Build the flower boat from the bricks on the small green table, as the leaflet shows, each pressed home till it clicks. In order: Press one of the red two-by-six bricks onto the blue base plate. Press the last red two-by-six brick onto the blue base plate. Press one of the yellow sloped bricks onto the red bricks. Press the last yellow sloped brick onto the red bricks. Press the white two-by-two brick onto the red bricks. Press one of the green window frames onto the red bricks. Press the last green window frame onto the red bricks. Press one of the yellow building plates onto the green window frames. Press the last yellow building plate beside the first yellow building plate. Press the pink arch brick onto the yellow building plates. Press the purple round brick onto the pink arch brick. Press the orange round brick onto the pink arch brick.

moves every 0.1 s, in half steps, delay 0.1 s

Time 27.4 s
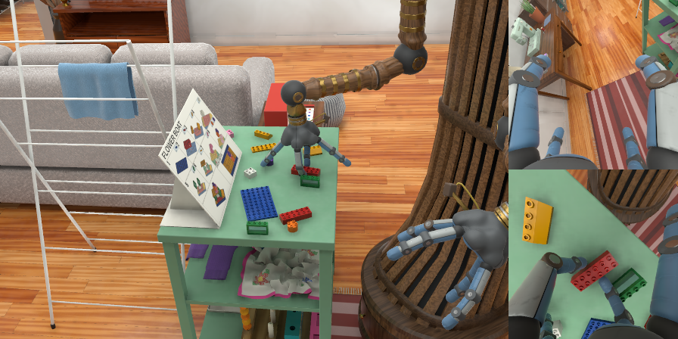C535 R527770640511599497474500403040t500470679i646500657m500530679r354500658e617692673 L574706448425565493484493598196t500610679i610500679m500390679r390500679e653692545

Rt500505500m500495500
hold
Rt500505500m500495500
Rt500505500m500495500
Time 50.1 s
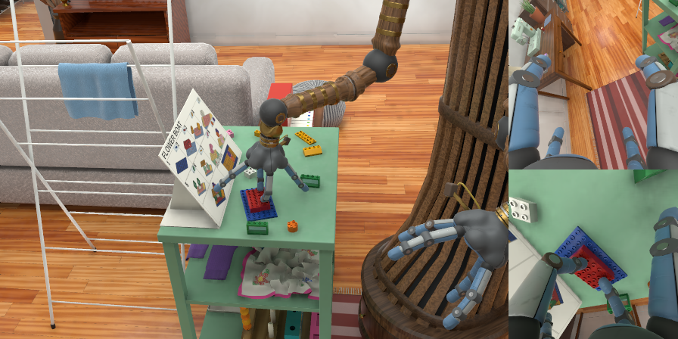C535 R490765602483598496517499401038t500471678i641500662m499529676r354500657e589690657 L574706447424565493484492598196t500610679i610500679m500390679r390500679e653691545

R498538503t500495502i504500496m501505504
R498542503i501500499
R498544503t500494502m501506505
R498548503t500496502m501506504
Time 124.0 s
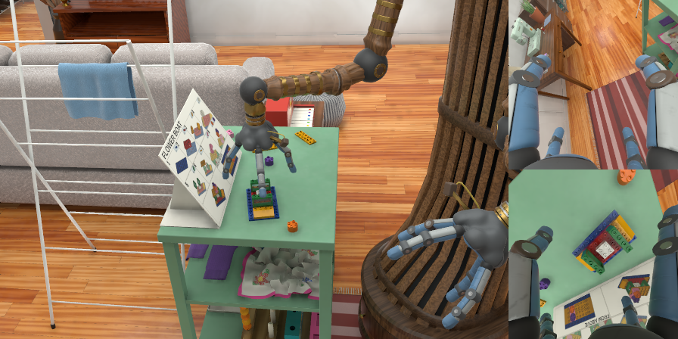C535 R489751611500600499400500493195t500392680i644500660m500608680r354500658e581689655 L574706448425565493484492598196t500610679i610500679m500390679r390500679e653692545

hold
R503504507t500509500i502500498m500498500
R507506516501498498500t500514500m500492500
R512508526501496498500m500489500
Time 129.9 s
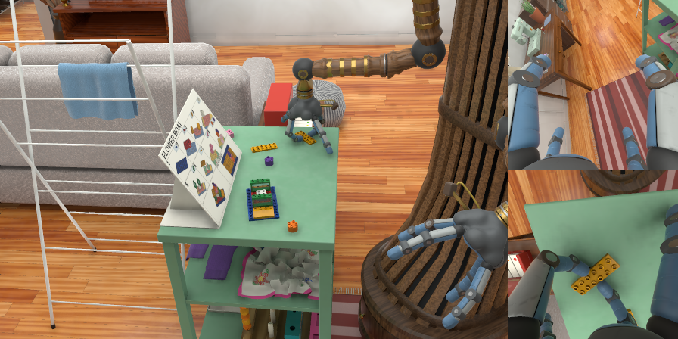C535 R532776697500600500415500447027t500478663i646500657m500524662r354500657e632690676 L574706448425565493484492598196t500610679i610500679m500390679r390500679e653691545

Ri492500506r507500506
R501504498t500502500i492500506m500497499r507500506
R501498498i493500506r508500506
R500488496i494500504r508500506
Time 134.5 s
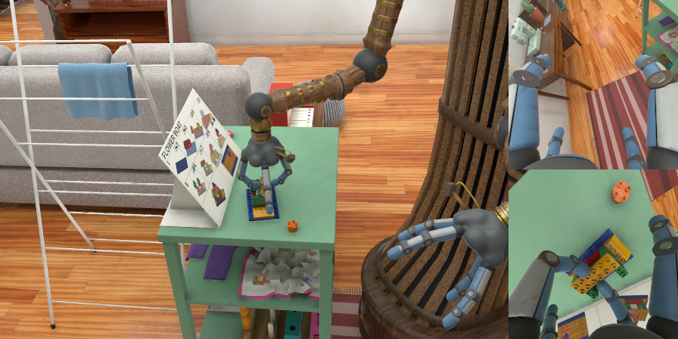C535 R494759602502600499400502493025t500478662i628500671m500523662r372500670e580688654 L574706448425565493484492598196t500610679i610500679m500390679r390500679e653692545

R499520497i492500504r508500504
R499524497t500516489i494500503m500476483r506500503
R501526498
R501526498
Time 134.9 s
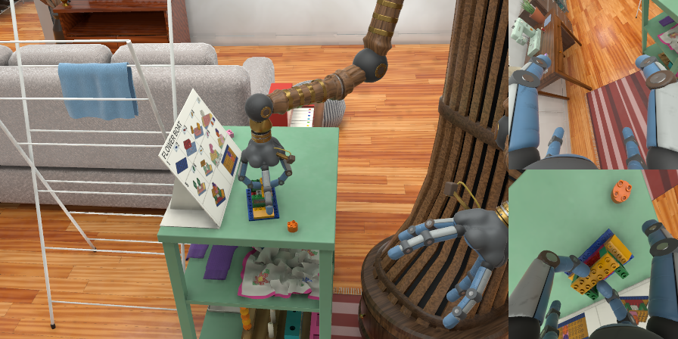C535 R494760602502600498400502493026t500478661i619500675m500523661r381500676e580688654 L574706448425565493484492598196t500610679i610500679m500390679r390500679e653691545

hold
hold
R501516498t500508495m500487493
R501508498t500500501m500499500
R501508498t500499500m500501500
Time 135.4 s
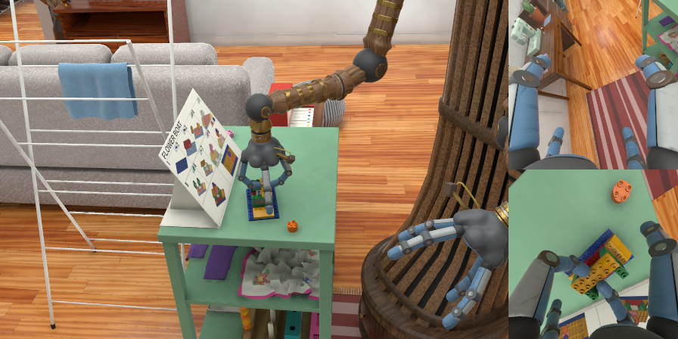C535 R494760602502600499400502493025t500478662i617500676m500523661r383500677e580688654 L574706448425565493484492598196t500610679i610500679m500390679r390500679e653692545

Rt500498500m500502500
Rt500497500m500503500
Rt500496500m500504500
Rt500494500i512500494m500507501r488500494
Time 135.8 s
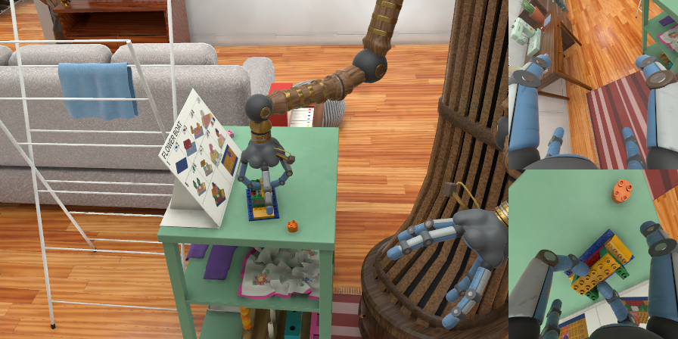C535 R494760602502600499400502493030t500475662i617500676m500525661r383500677e580688654 L574706448425565493484493598196t500610679i610500679m500390679r390500679e653692545

R499502497t500495501i517500491r483500490
Rt500496501i517500490r480500487
R499500497t500496501i516500489m500503501r484500489
R499484502500498500500i513500490m500503501r488500491
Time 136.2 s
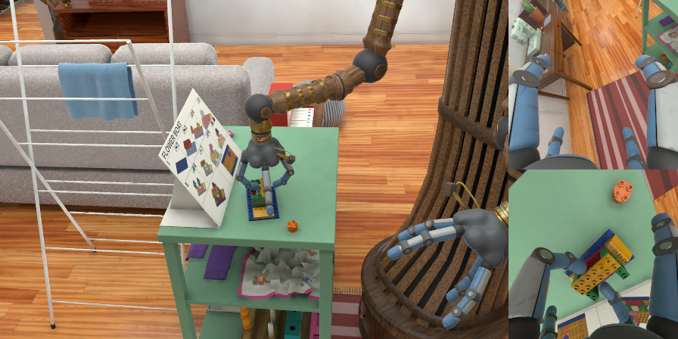C535 R494760602502600499400502493042t500470662i633500667m500531662r366500666e580688654 L574706448425565493484492598196t500610679i610500679m500390679r390500679e653692545

R498466511500494500500i510500492r492500494
R497462540500482500500t500499500r495500496
R497464571500470500500
R498468590500466500500
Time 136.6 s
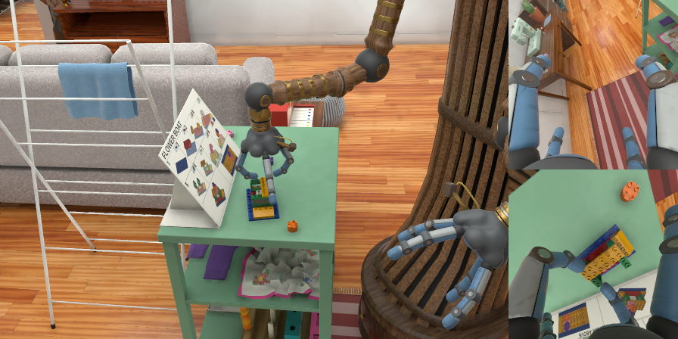C535 R494752609502600498401501483047t500467663i645500658m500533663r354500658e582689656 L574706448425565493484492598196t500610679i610500679m500390679r390500679e653692545

R496472596501464498500i501500499
R495474597503464499500
R494476599502464501500
R496476600502462501500
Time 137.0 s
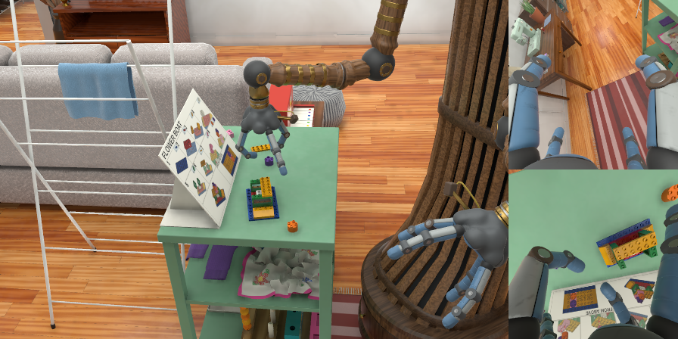C535 R493745630501600498410500456047t500467663i646500658m500533663r354500658e588691661 L574706448425565493484492598196t500610679i610500679m500390679r390500679e653692545

R497476598503462499500
R496476600503464499500
R496478600503464499500
R498480601503464499500
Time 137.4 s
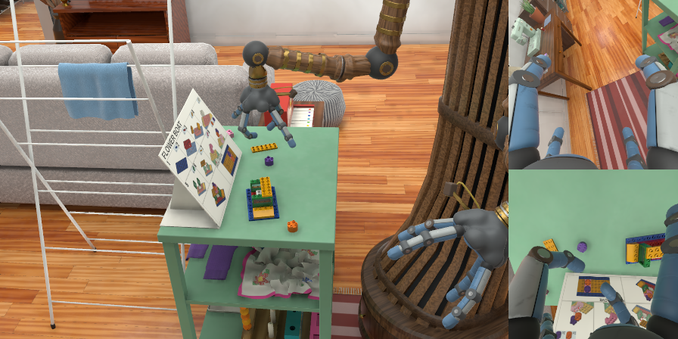C535 R493739653501600498426500432047t500467663i646500657m500533663r354500658e591691665 L574706448425565493484492598196t500610679i610500679m500390679r390500679e653692545

R497488598502464501500
R497510594502464501500
R496536588503464499500
R498566566503464499500
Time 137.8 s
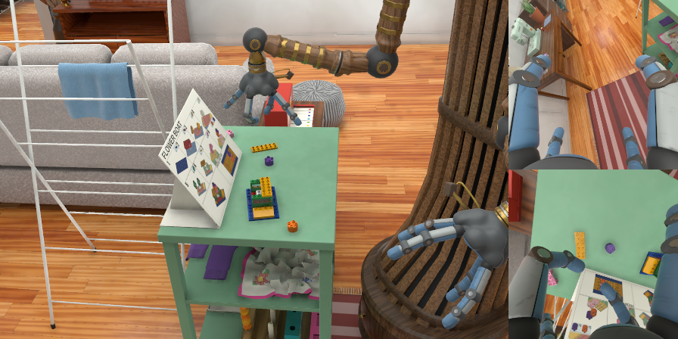C535 R492739675501600499449499414047t500467663i646500657m500533663r354500658e592692668 L574706448425565493484492598196t500610679i610500679m500390679r390500679e653692545

R497588540502466501500
R499592518503468502500
R500582504503472502500
R498566499501478503500
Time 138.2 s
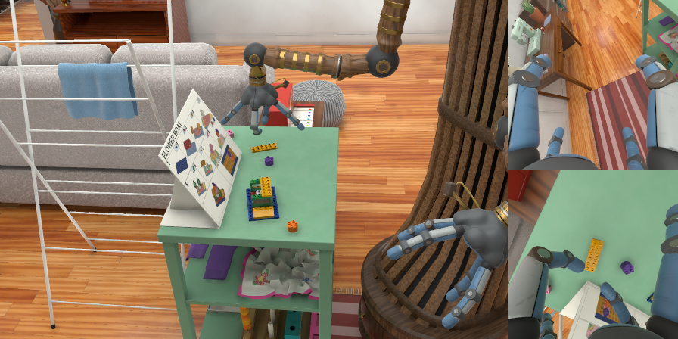C535 R492756684502600499473500404047t500467663i646500657m500533663r354500658e593692669 L574706448425565493484492598196t500610679i610500679m500390679r390500679e653692545

R499550497501486503500
R499534497502494501500
R499524497502498501500
hold
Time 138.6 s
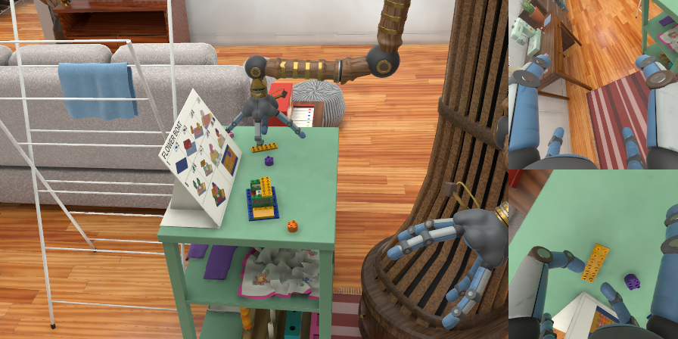C535 R492766684501600500483500402047t500467663i646500657m500533663r354500658e594692669 L574706448425565493484492598196t500610679i610500679m500390679r390500679e653692545

R500506496
hold
hold
R501526498
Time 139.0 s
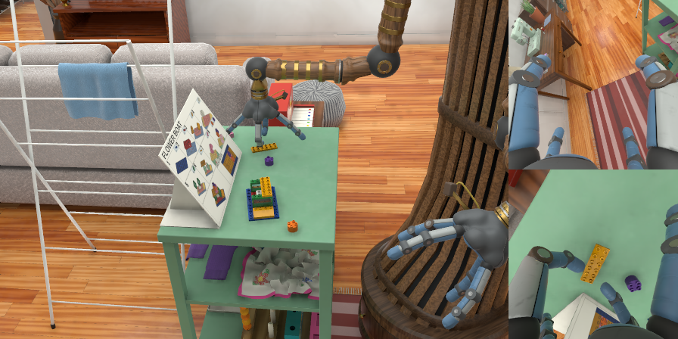C535 R492767684501600500483500401047t500467663i646500657m500533663r354500658e594692669 L574706448425565493484492598196t500610679i610500679m500390679r390500679e653692545

R503548499
R503548499
R499538497
R499522497
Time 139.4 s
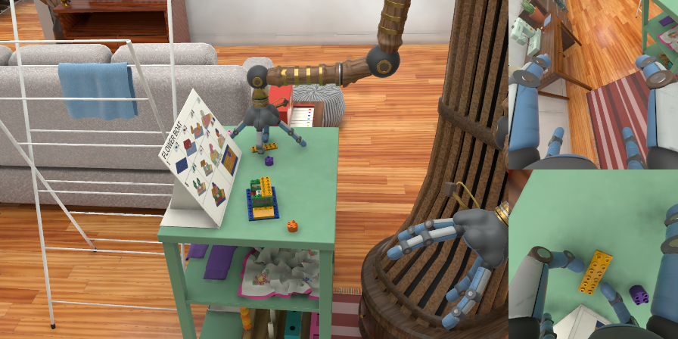C535 R493775684501600500483500401047t500467663i646500657m500533663r354500658e594692669 L574706448425565493484492598196t500610679i610500679m500390679r390500679e653692545

hold
Rt500504501m500496501
hold
hold
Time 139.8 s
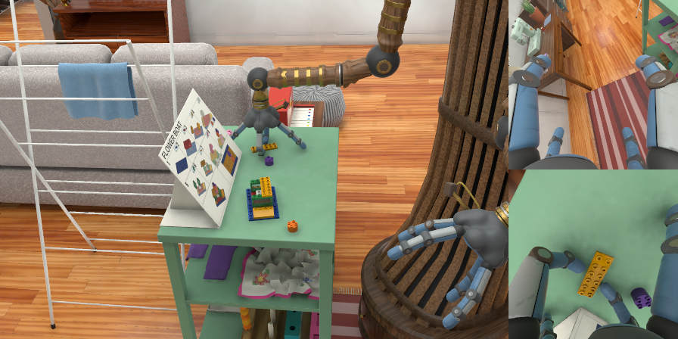C535 R492776684501600500483500401043t500469662i646500657m500531662r354500658e593692669 L574706448425565493484492598196t500610679i610500679m500390679r390500679e653692545

Rt500504501m500496501
Rt500504501m500496501
Rt500504501m500496501
Rt500504500m500496500
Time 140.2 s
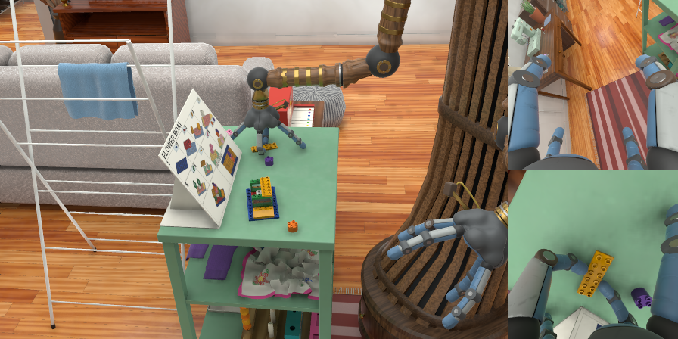C535 R492776684500600500483500402033t500474663i646500657m500527662r354500658e593692669 L574706448425565493484492598196t500610679i610500679m500390679r390500679e653692545

Rt500500499m500499500
Rt500501499i495500504m500497498r503500502
Ri493500506r505500505
Rt500502500i492500506m500497499r506500505
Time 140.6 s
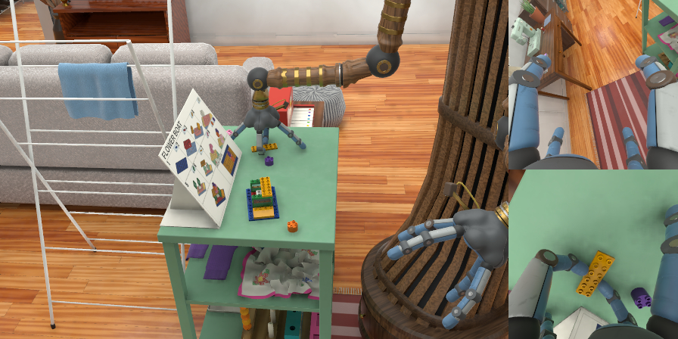C535 R492776684500600500483500401031t500475662i644500659m500525662r356500660e593692669 L574706448425565493484492598196t500610679i610500679m500390679r390500679e653692545

Ri493500505r508500506
Ri493500505r508500506
hold
Rr508500505
Rt500502499i494500504
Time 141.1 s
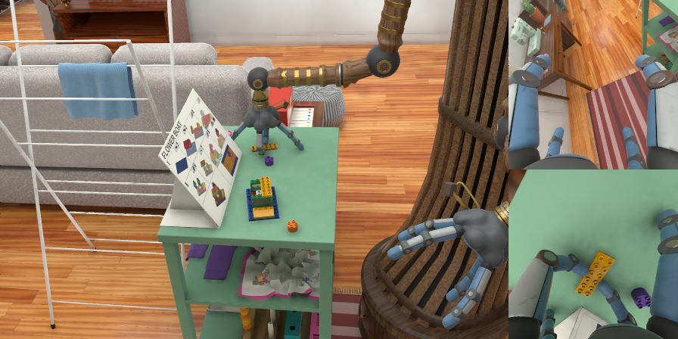C535 R492776684500600500483500402030t500476663i637500664m500525662r362500664e594692669 L574706448425565493484492598196t500610679i610500679m500390679r390500679e653692545

R501506498
R501502498m500497499
R501492498
R502476497500502500500
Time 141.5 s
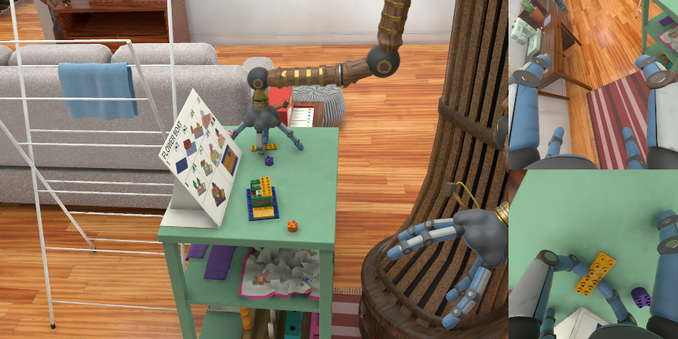C535 R492776684500600500483500402028t500477662i635500665m500524662r364500665e594692669 L574706448425565493484492598196t500610679i610500679m500390679r390500679e653692545

R499450497500512500500i496500503m500498499r504500503
R499424497501524498500t500501500r503500502
R498408492501532498500t500501501i515500489m500500501r485500489
R497402482498536499500t500503501m500497502
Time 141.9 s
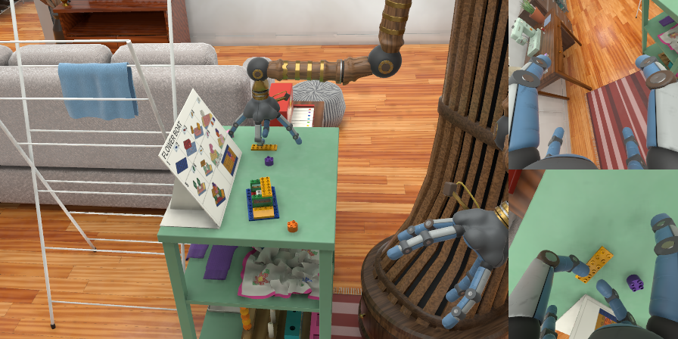C535 R493765684500600500473500404024t500478662i630500669m500522661r370500669e595692669 L574706448425565493484493598196t500610679i610500679m500390679r390500679e653692545

R495408462498538499500t500504501
R491424437499538497500t500504501m500496501
R490448415499536497500t500505500i501500499m500495500
R490478419501528498500t500505500m500495500
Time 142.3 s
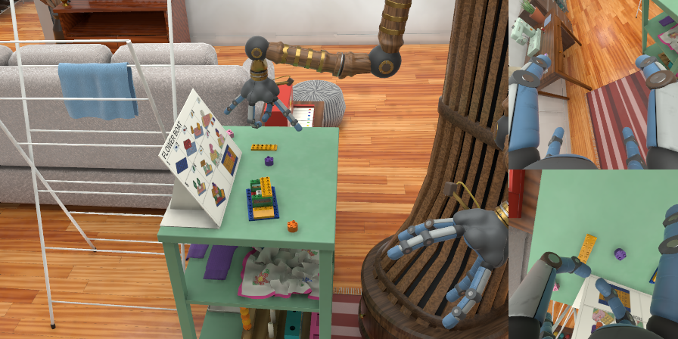C535 R492745676500600500447500415018t500482663i646500658m500519663r355500658e594692668 L574706448425565493484493598196t500610679i610500679m500390679r390500679e653692545

R493498456501514498500t500505500m500495500
Rt500505500m500495500
Rt500505500m500494500
R499502497500500500500t500505500m500494500
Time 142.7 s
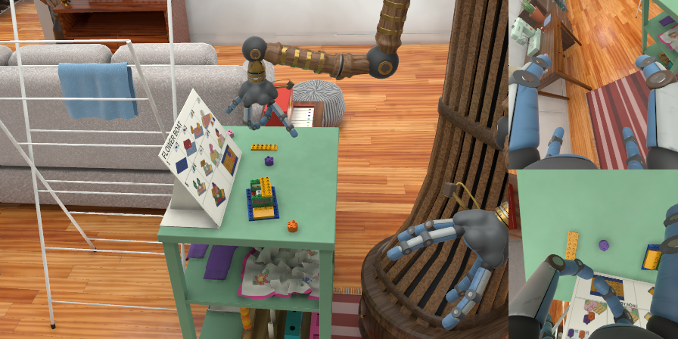C535 R491742666500600501436501423006t500488663i646500658m500514663r354500658e592692667 L574706448425565493484492598196t500610679i610500679m500390679r390500679e653692545

R500506500502498501500t500495500m500504500
R500520512500490500500t500488500m500511499
R502534524500480500500t500483499m500517499
R502542532500472500500t500483500m500517500
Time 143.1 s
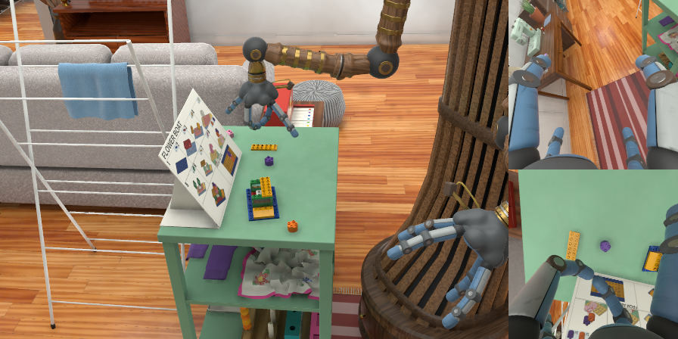C535 R491743667500600501439500421009t500485663i646500658m500514663r354500658e593692667 L574706448425565493484492598196t500610679i610500679m500390679r390500679e653692545

R503546534500468500500t500489500
R503548537500466500500
R505548538500466500500
R504548535500466500500
